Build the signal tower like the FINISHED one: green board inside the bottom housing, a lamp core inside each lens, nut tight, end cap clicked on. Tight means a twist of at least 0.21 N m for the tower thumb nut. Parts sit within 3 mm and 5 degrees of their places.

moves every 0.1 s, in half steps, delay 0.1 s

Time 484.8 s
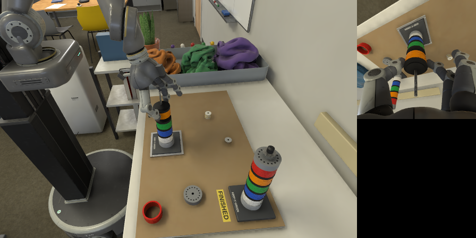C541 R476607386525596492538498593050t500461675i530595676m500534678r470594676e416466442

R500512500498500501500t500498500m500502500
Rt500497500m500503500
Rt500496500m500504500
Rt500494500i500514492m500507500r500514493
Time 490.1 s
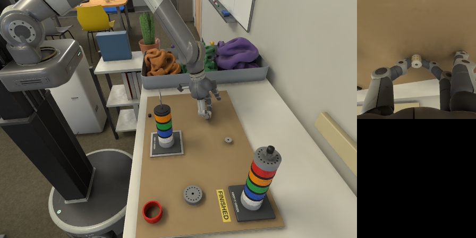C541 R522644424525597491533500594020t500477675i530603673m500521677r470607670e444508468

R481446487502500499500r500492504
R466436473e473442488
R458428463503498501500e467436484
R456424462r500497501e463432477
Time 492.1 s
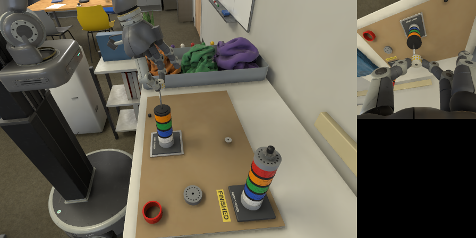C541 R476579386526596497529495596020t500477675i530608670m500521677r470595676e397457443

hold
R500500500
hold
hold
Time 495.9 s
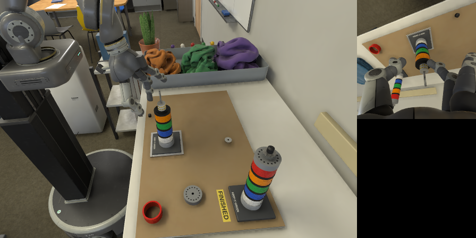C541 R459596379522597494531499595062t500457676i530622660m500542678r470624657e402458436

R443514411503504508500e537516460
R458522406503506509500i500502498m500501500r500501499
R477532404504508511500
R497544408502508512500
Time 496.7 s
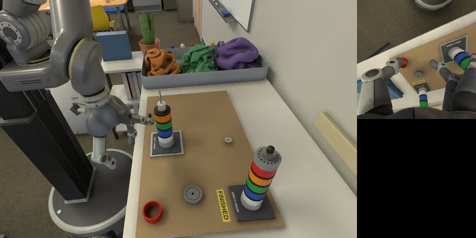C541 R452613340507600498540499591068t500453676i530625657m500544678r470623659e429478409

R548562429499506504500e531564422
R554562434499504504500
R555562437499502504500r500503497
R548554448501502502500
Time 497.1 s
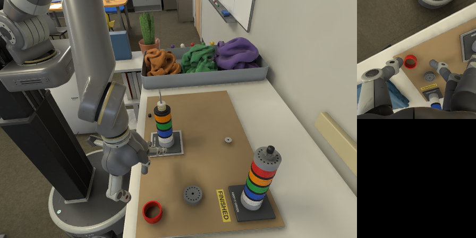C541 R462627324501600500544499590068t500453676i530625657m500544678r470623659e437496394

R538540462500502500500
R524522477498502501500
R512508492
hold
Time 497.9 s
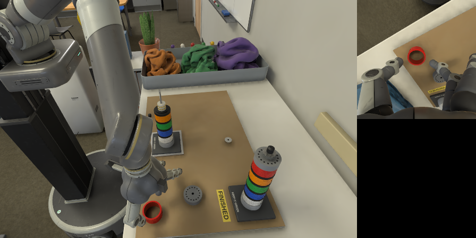C541 R469635317500600500545500589068t500453676i530625657m500544678r470622659e441505389

R500514500
R500530500
R500536500
R500532500t500504500m500496500r500502498
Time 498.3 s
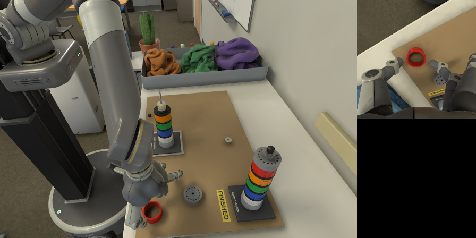C541 R469640317500600500545500589068t500453676i530625657m500544678r470622659e441508388

R501526502t500503500i500499501e508518497
R501522502t500507499i500495504m500490499r500499500e508516499
R500512500t500502500i500499500m500498500r500503497
Rt500507499i500497502m500491499r500502498
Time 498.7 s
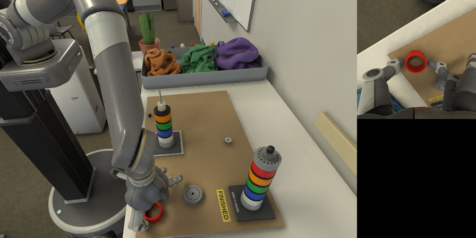C541 R469645317500600500545500589056t500458676i530621660m500538677r470619662e443511387

Rt500499500i500503497m500503501r500505496
Rt500504500i500503498m500497500r500505495
Rt500502500m500497500
Rt500508499i500497503m500488498r500501499
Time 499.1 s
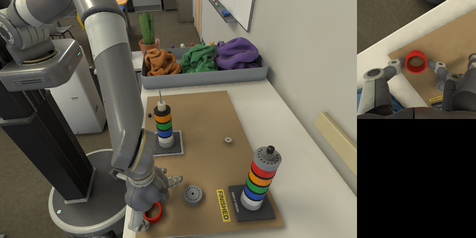C541 R469645317500600500545500589054t500460676i530624657m500537678r470621660e443511387

Rt500512497i500493506m500481495r500497502
Rt500514497i500493506m500480495r500494505
Rt500515497i500492506m500479495r500493505
Ri500492506r500495503
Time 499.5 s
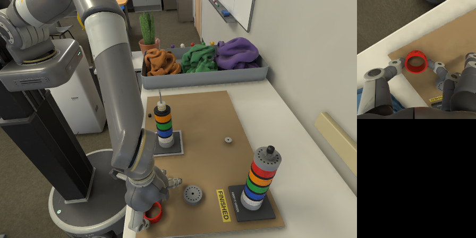C541 R469645317500600500545500589050t500461675i530619662m500535678r470614666e443511387

Ri500492506r500496503
Ri500492505m500479494r500494504
R500498500t500513497i500492505r500493504
R500482500i500492505r500497502
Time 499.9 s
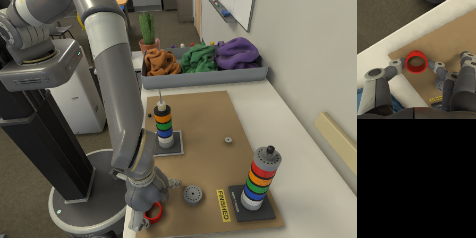C541 R469645317500600500545500589050t500462675i530609669m500535678r470608670e443511387

R501462504i500492505r500498501
R512448523i500492505r500497502
R521440546500498500500i500494503r500498501
R530434558500496500500r500498501
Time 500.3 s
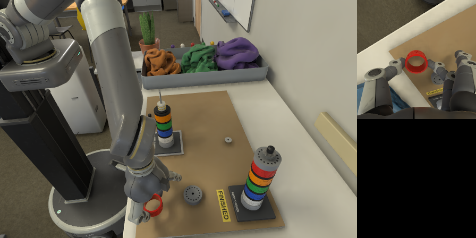C541 R472634322501600500545500589050t500462675i530599675m500535678r470603673e441502393

R528430560e497452562
R528428560501498502500i500498500r500498501
R531430561501496502500
R531430561i500497501r500498501
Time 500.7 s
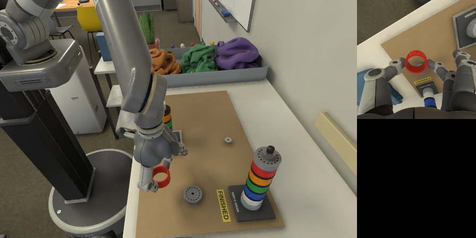C541 R478618335500600499542500591050t500462675i530596676m500535678r470602674e439491406

R530428559503496501500
R530428559503494501500e482462552
R527428561500496500500
R520430565500496500500
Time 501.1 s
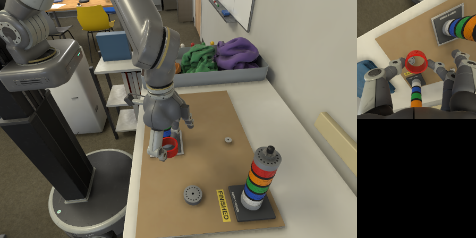C541 R485602349501600500539500592050t500462675i530594676m500535678r470601674e434482418

R508430567501496502500
R496434569501496502500
R488436571
R480440574503496501500e446456545
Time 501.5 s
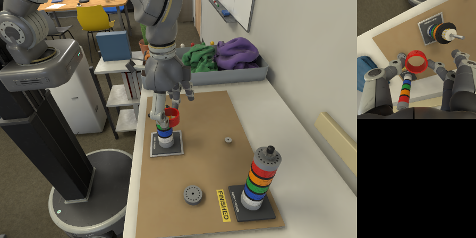C541 R485589362501600499537501593050t500462675i530594676m500535678r470601674e427474426

R475446576
R473460577501498502500
R475476571501496502500
R481498557
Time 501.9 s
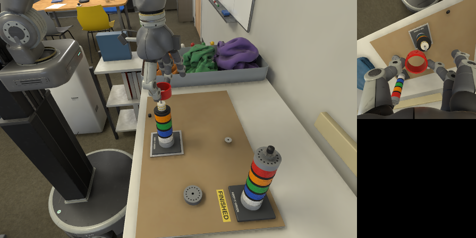C541 R479578379501600500535500594050t500462675i530594676m500535678r470601674e413464435

R489512535
R495512516
hold
R500502500
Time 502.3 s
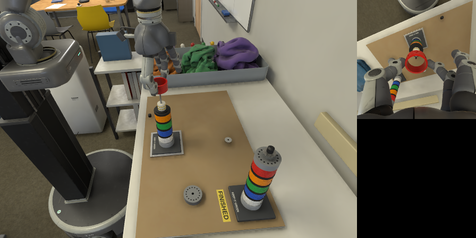C541 R477580386500600500534500594050t500462675i530594676m500535678r470601674e408461437

hold
hold
hold
hold
R500516500
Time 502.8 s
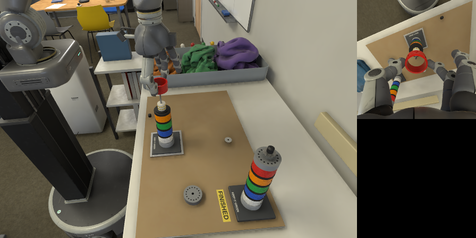C541 R477580386500600500534500594050t500462675i530594676m500535678r470601674e408461437

R500534500
R499552498e529518505
R502560499e535522505
R500560500e534522499
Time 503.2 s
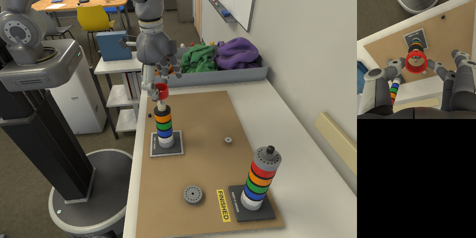C541 R477589386500600500534500594050t500462675i530594676m500535678r470601674e415465438

R499554498t500510498m500484496r500499500e528518497
R500538500499498498500t500503499m500494499e520512497
R500522500t500499500m500501500r500501500
R498510501t500498500m500502500r500501500
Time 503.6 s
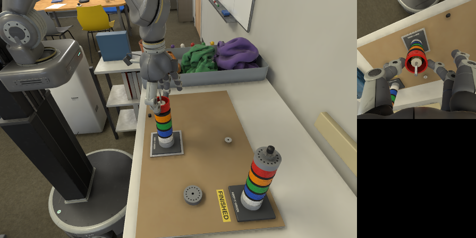C541 R477599386500600500533500594051t500461675i530594676m500536678r470599674e420468437

Rt500497500m500503500
Rt500496500m500504500
Rt500494500i500514493m500506500r500511493
Rt500496500i500520489m500505500r500513492
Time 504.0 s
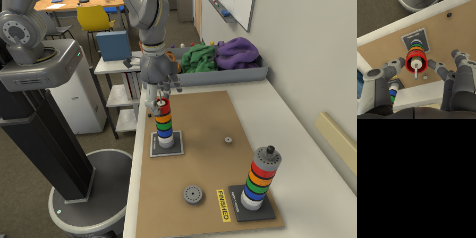C541 R477600386500600500533500594058t500458675i530594676m500539678r470601674e420468437

Ri500522486m500503500r500514491
R502494499i500516489r500511492
R506480498500502500500i500512491r500507494
R516476491497506497500t500498500i500508494m500502500r500505495
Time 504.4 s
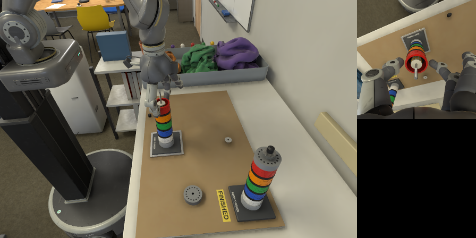C541 R477599386500600500533500594064t500455675i530618662m500543678r470616664e419467437

R542500467492514490500i500505496r500505496
R562526446489522485500r500505496
R559542430486528484500r500505496
R542544418485528482500r500505496e547540489
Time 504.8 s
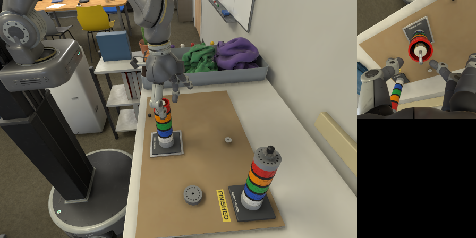C541 R487601377508599493545503589067t500454675i530625657m500544678r470620662e426473436

R522544413485526480500r500504496
R510548410485526482500
R506552410485526482500r500504496
R507558413485526480500r500503497
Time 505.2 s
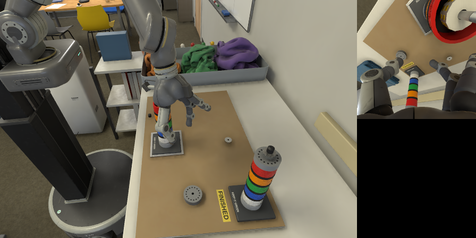C541 R492609360516597482561504579067t500454675i530625657m500544678r470621660e433479432

R511562418485524482500
R515568423485524482500e533548447
R518572429485524482500r500503497e531552441
R519568437487522485500e523548436
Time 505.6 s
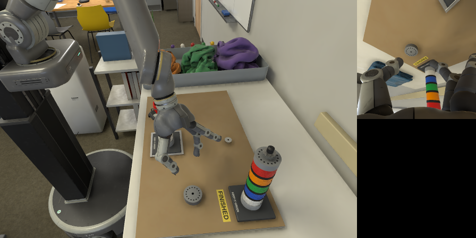C541 R495623342524592469576502565067t500454675i530625657m500544678r470620661e441489421

R515554455490516489500r500503497e512536441
R512536473493510492500r500503497
R506516487r500503497
R501504497r500503497
